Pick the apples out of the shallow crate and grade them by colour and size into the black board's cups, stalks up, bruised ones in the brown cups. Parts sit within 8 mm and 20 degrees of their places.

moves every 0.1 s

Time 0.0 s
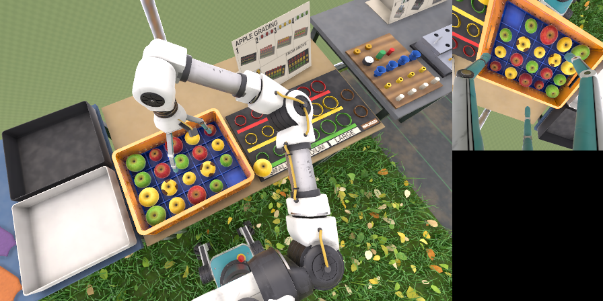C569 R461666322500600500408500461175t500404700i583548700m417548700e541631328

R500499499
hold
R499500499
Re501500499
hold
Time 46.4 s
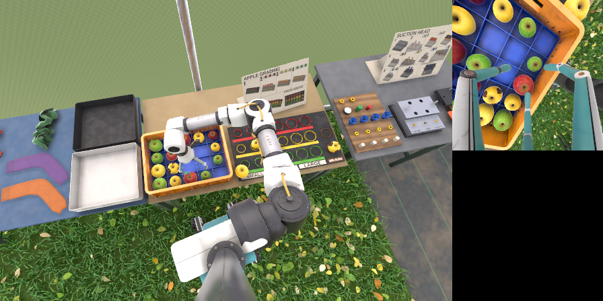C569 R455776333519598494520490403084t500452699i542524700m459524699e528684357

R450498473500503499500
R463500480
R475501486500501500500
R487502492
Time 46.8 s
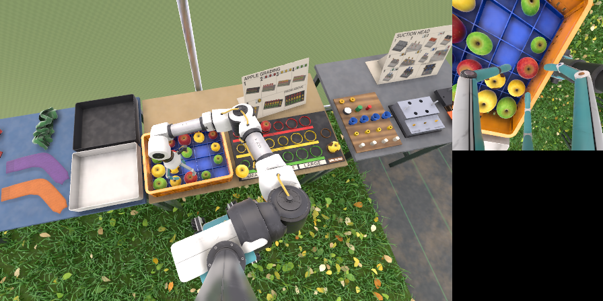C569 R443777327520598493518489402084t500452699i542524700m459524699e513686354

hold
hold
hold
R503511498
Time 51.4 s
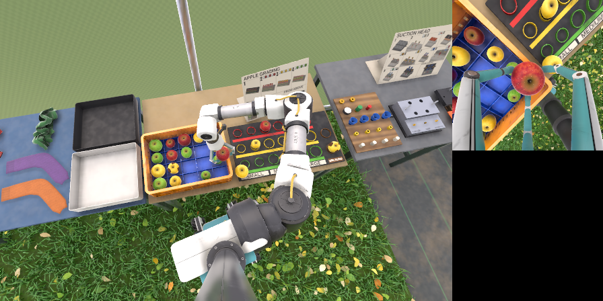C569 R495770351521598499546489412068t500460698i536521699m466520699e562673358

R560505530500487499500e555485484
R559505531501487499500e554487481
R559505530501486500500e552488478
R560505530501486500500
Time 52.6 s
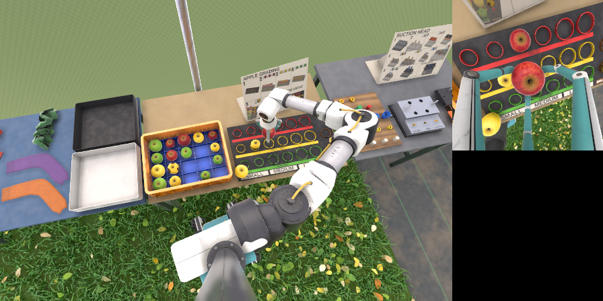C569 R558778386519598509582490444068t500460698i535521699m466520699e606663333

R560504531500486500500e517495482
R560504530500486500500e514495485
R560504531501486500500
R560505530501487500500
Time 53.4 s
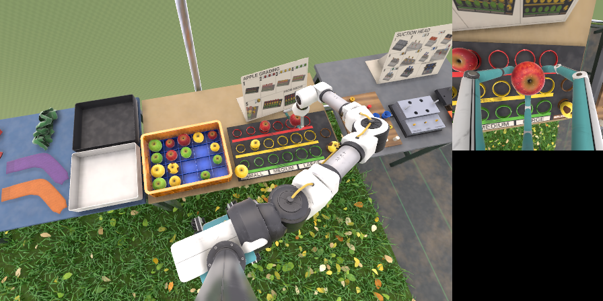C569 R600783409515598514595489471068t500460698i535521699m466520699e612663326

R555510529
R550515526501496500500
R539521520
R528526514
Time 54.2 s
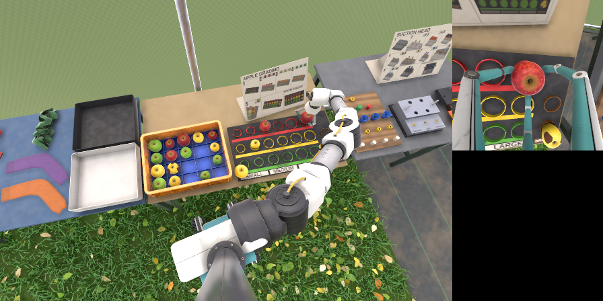C569 R620800420514598515596490475068t500460698i536521699m466521699e600678333

R499506498
R498501498
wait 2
R498499498t500513498i481489496m518490496
Rt500499500i499500500m500499500
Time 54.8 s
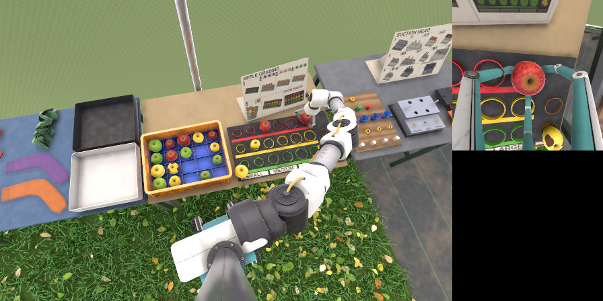C569 R620801420514598515596490475068t500460698i536521699m466521699e600679334

Ri501500500m499500500
Rt500498500i501500500m499500500
Rt500498500i501500500m499500500
Rt500497500i501501500m498501500
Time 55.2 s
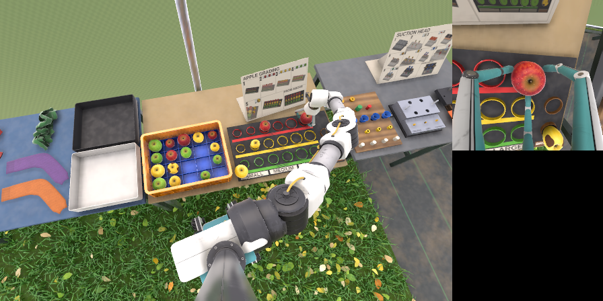C569 R620801420514598515596490475074t500458698i539523699m464522699e599680334

Rt500495500i504502500m494503500
Rt500496501i504502501m495502501
R499497497t500497501i503501500
Ri500499500
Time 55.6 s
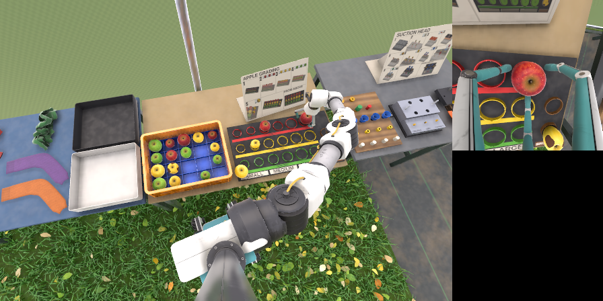C569 R620801420514598515596490475084t500453699i542525700m459524700e599680334

Ri499499500
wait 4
R498496497
hold
hold
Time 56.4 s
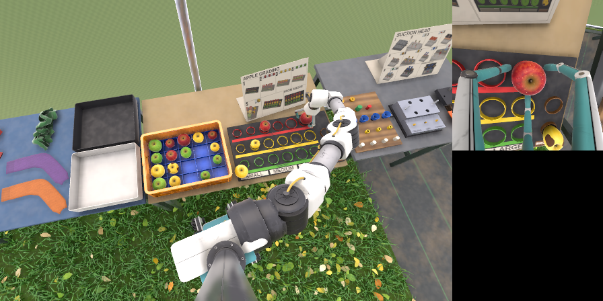C569 R620801420514598515596490475083t500452699i542524700m459524700e600679334

hold
R497485497
R495472495
R490456492e518469492
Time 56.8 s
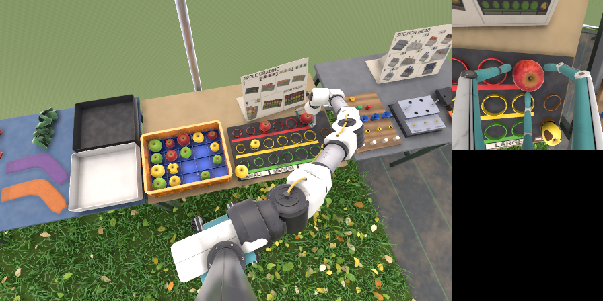C569 R619796419515598515596490475083t500452699i542524700m459524700e602676332

R482448489
R467451485
R454460482499500501500
R444473480498500501500
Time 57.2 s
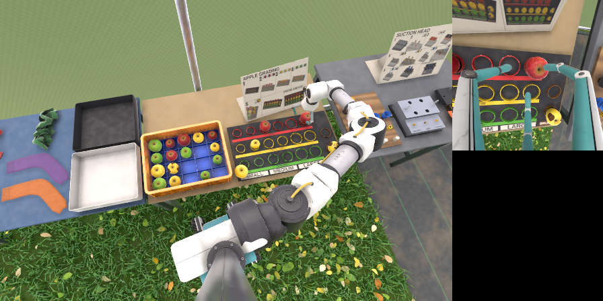C569 R607780415514598516596490475083t500452699i542524700m459524700e610664327

R439483480
R436491480498500501500
R436495480498500502500
R436497480497500502500
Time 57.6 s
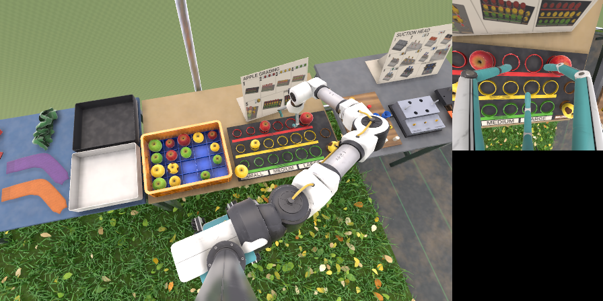C569 R586777408513598514596491475083t500452699i542524700m459524700e611661327

R436498480497500502500e487502515
R436499480497500502500e484501518
R436499480498500502500
R436499480498500502500
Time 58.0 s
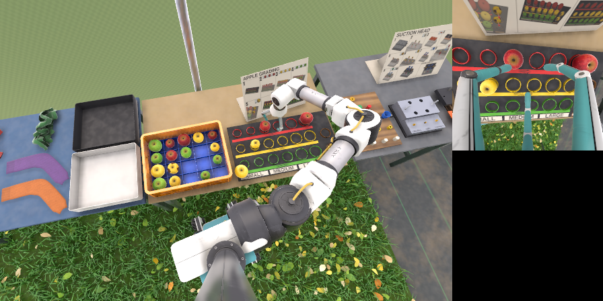C569 R563777401511599511597492475083t500452699i542524700m459524700e606662332

R436499480498500502500
R436498480498500502500
R436499480498500502500
R436499480498500502500e474505521
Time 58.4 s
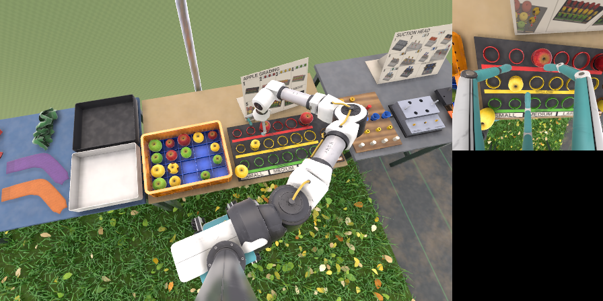C569 R540778394509599509597494476083t500452699i542524700m459524700e599663339

R436499480498500502500e469505523
R436498481498500502500e468505522
R436498480498500502500e466507521
R436499480498500502500e465507520
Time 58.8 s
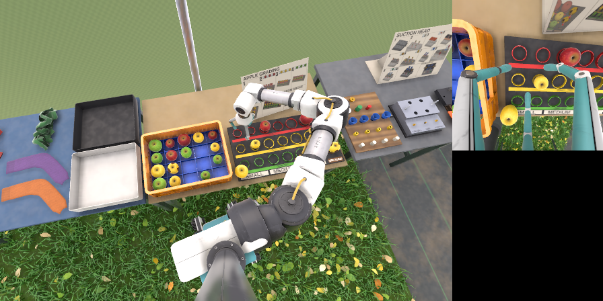C569 R518778388506600506597495476083t500452699i542524700m459524700e587665348

R436499480498500502500e463508519
R436499480498500502500e461508518
R437498480498500502500e460509516
R437499480498500502500e457509515
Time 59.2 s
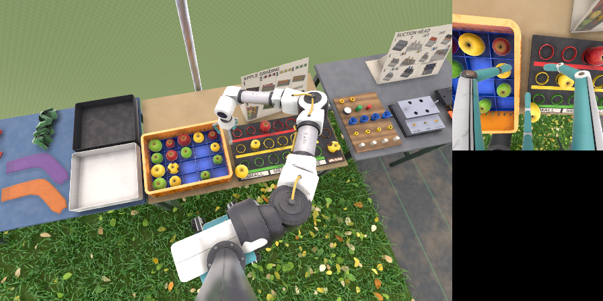C569 R496777381504600504597497476083t500452699i542524700m459524700e573668355

R437499480498500502500e456509513
R436499480498500502500e455509511
R436499481499500502500e453509509
R436499480499500502500e451509507
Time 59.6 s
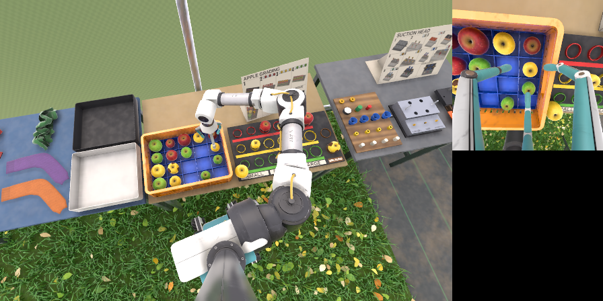C569 R474778374502600501597498476083t500452699i542524700m459524700e555671359

R436499480499500502500
R436499480
R437499481
R442499482500500501500
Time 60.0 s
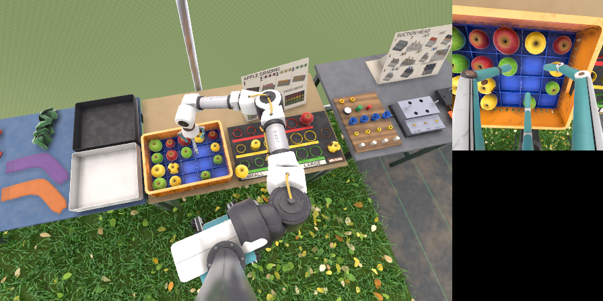C569 R451778368501600500597499476083t500452699i542524700m459524700e536674360

R450500483
R463501487
R475503491
R487502495
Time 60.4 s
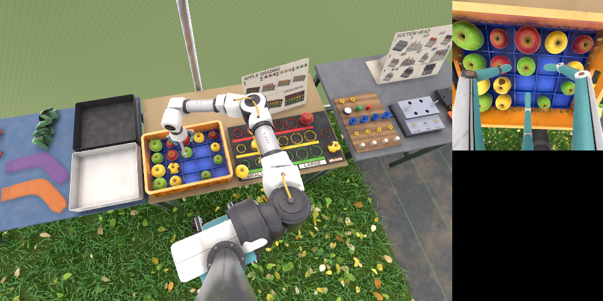C569 R439779364501600500597499476083t500452699i542524700m459524700e524676359

hold
hold
R500499499
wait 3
R500500499
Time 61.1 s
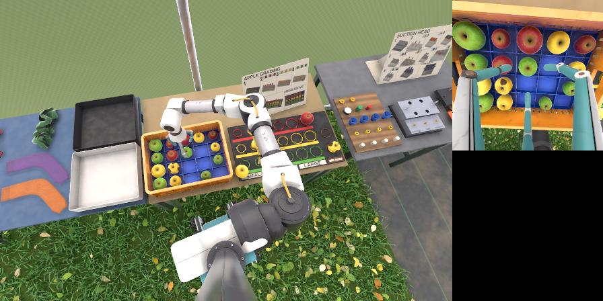C569 R439779364500600500597500476083t500452699i542524700m459524700e523677358

R500500500
hold
R500500499
hold
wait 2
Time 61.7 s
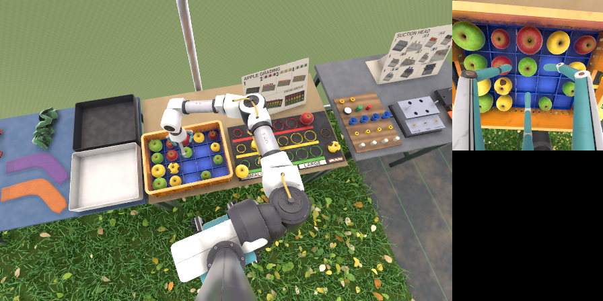C569 R439779364500600500597500476083t500452699i542524700m459524700e523677358

R500510499t500501500i499499500m501499500
R500523499t500508500i490494499m510494499
R500537499t500502500i498499500m502499500
R499543499t500508499i491495499m509494499
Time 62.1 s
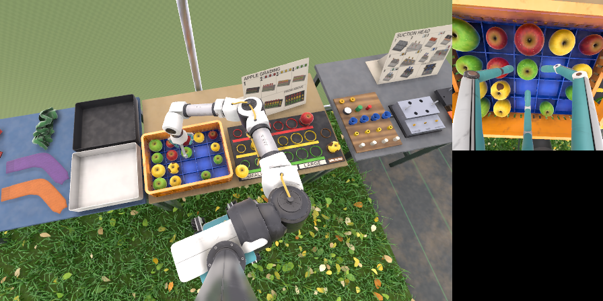C569 R439788364500600500597500476072t500457699i536521699m464521699e521681357

R499541499t500498500i503502500m497501500
R499535499
R500526499
R500518498
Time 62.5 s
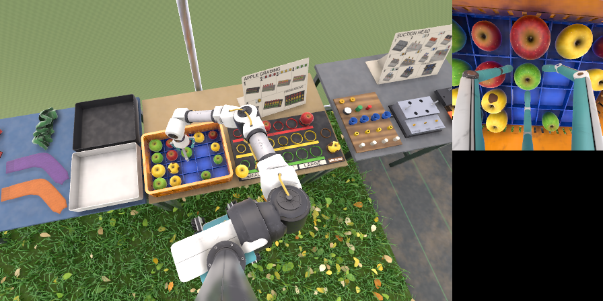C569 R439801364500600500597500476075t500456699i538522699m462522699e518688354

R500509499m499501500
hold
hold
hold
Rt500503500i498499500m502499500
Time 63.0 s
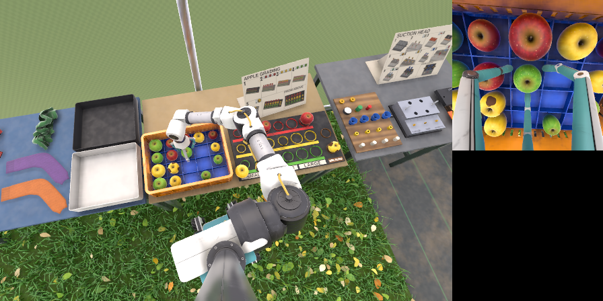C569 R439802364500600500597500476076t500456699i538522699m462522699e518690353

Rt500508500i493496500m507496500
Rt500512500i490494500m510494500
Rt500501500i499499500m502499500
Rt500508498i490494498m510494498
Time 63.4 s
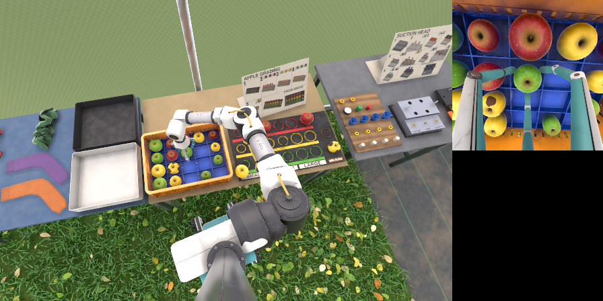C569 R439802364500600500597500476063t500462699i533519699m467519699e518690353

Rt500518495i477487494m524486493
Rt500529492i465480488m535479488
Rt500527493i467481489
Rt500525494
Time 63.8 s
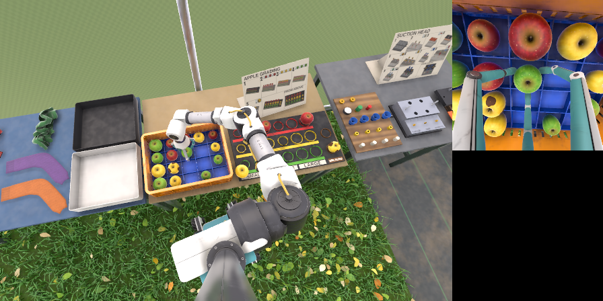C569 R439802364500600500597500476057t500466698i530517699m469519699e518690353

R499492499
R499484499
R499473499
R500465498
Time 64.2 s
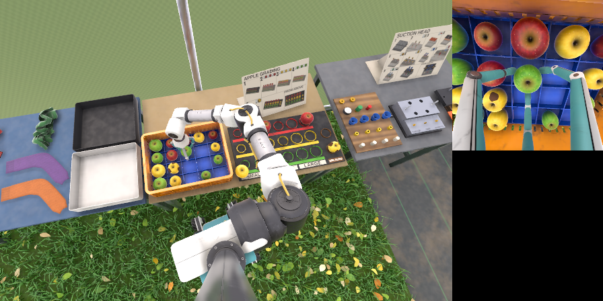C569 R439797364500600500597500476057t500466698i530517699m469519699e519687354

R500459499
R501457498
R502463499
R503472498499500500500
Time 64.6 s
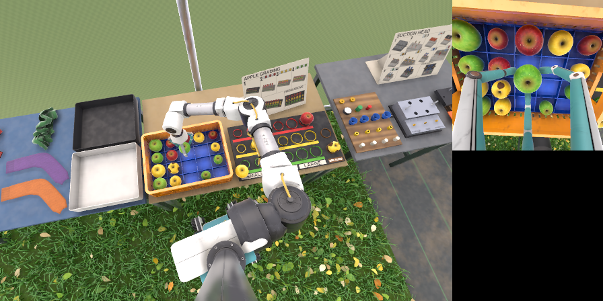C569 R439783364500600501597500476057t500466698i530517699m469519699e523680358

R503484499
hold
hold
hold
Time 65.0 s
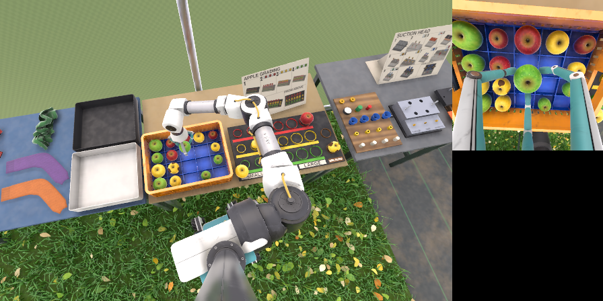C569 R440780364500600500597500476057t500466698i530517699m469519699e524678358

R505488498
R513477498
R528468498e531479508
R543468497e545477508
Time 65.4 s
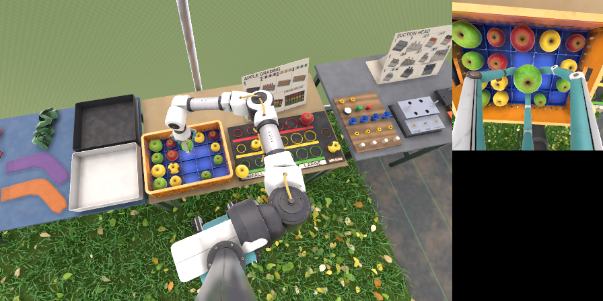C569 R446773364500600500597500476057t500466698i530517699m469519699e529674360

R555476497e555481505
R562487497e560486501
R565496497e562492496
R565501497
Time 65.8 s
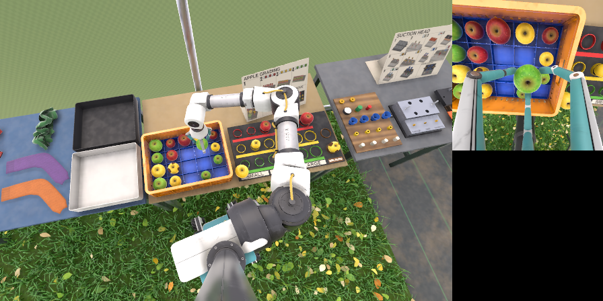C569 R468769363499600500597501476057t500466698i530517699m469519699e550668361

R565504497
R565505496
R565505497
R565505497i467482488m534479488
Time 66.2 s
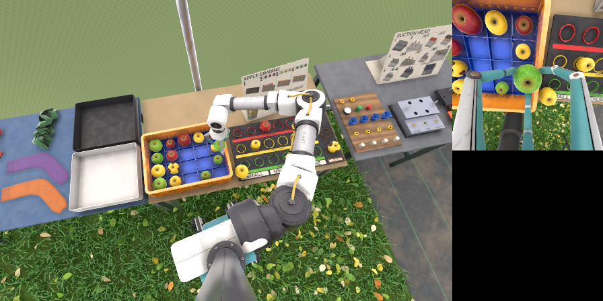C569 R491771363499600500597501476057t500466698i530517699m469519699e571667356

R565505497
R565505496e555493471
R565505496e553492468
R565505497500500499500e552491465
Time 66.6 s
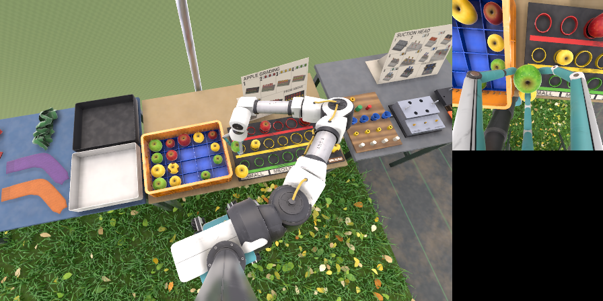C569 R513773362499600500597500476057t500466698i529518698m469518699e591665346

R565505497e550491462
R565505497
R565505497
R565505497
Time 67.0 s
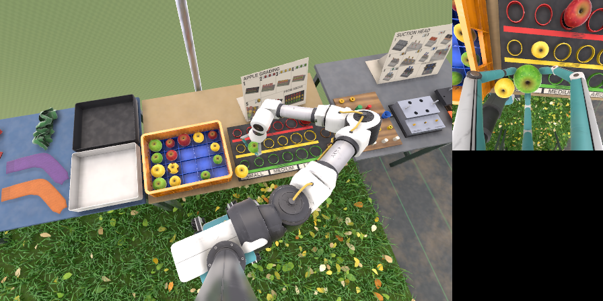C569 R536776362500600500597500476057t500466698i529518698m469518699e607662332

R566505497
R565505497
R566505497
R565506497
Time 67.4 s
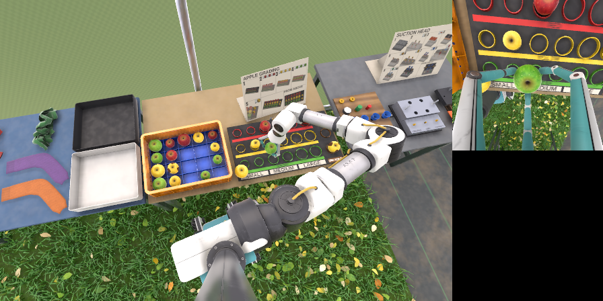C569 R560778361500600500597500476057t500466698i529518698m469518699e619659317

R564509496
R562513497
R555520497i468481489
R546526498
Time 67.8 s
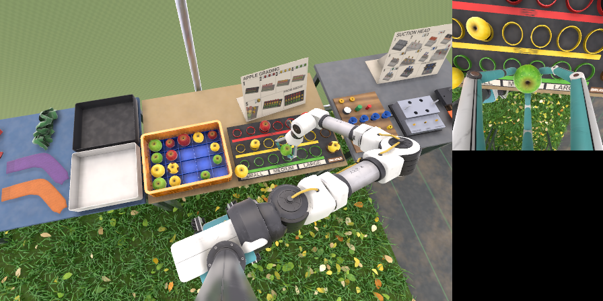C569 R581784361500600500597500476057t500466698i529518698m469518699e624656306

R531532498
R518535498
R507533498
R501528499
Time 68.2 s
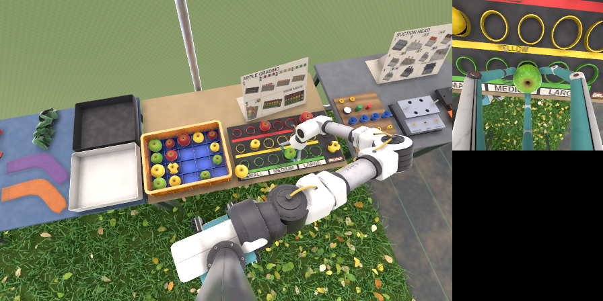C569 R587797360500600499597500476057t500466698i529518698m469518699e623659309

R499520499
R499514499
R499507498
hold
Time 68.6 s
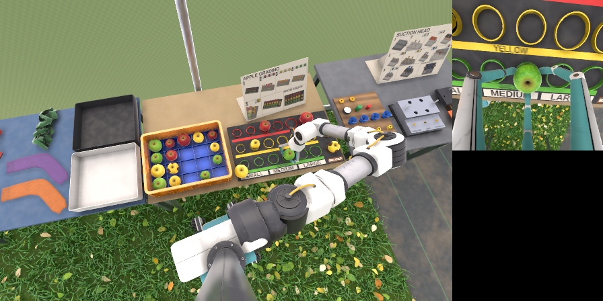C569 R587802361500600500597500476057t500466698i529518698m469518699e621661312

R499499498
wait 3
Rt500518496i476485492m526484492
Rt500506499i492495498m509495498
Rt500499500i501500500m499500500
Rt500499500i501501500m499501500
Rt500499500i501501500m499501500
Rt500498500i501501500m499501500
Rt500496500i503502500m497502500
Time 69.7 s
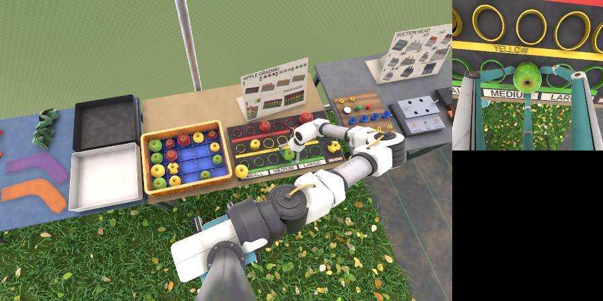C569 R587802361500600500597500476064t500462698i532519699m466520699e621661313

hold
Ri503502500m498501500
Rt500499501i503501501
Rt500499501
Rt500499501m499500501
hold
Rt500499500
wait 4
R498498498
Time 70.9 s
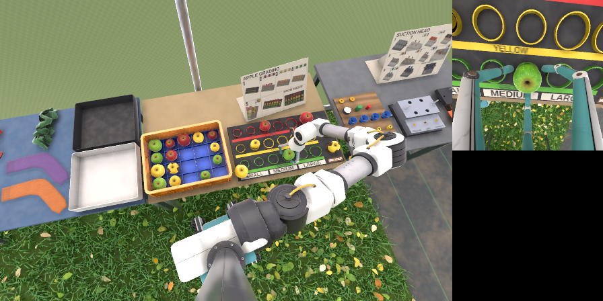C569 R587802361500600500597500476072t500457699i537521699m463522700e621661313

hold
hold
hold
R499486499t500497500i503501500m497501500
R498473499t500493500i506503500m494503500
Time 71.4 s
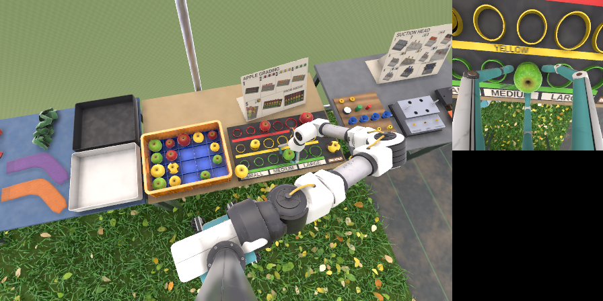C569 R587801360500600500597500476073t500457699i537521699m463522700e621661312

R493456500
R485447500
R470450502500500500500
R454460504
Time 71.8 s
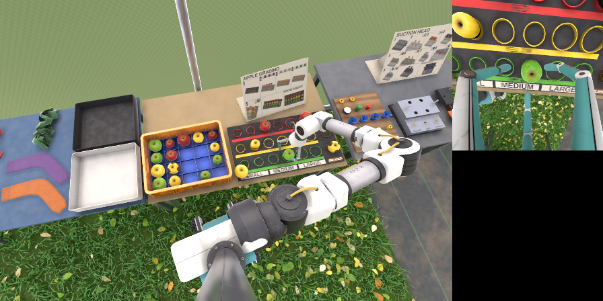C569 R582785361500600500597500476085t500451699i542524699m458524700e624656305

R442474506500501500500
R436484508501501500500
R434492508e480510538
R433495507502501501500e474508542
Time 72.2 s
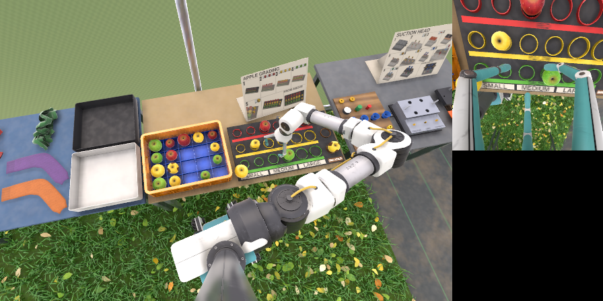C569 R561778364500600501597500475085t500451699i542524699m458524700e620659314

R433497507
R433498507502502501500
R433498507
R433498507
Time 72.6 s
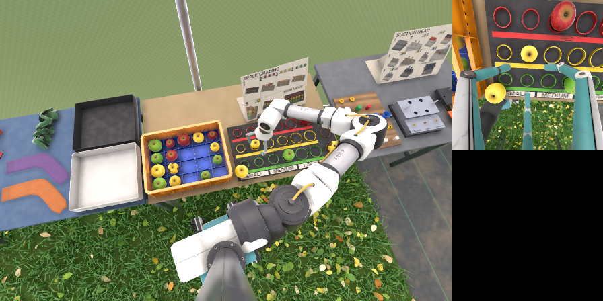C569 R538778367499600503596502473085t500451699i542524699m458524700e608662330

R433498507502501500500
R433498507e453508539
R433498507502502501500
R433498507502502501500
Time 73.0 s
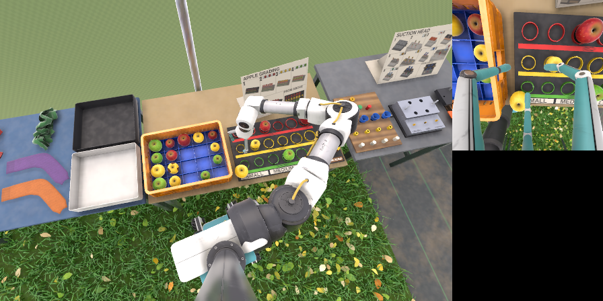C569 R515778370499600505596502472085t500451699i542524699m458524700e592665345

R433498507
R434498507502501501500
R433498507502501501500
R433498507502501501500e444506520
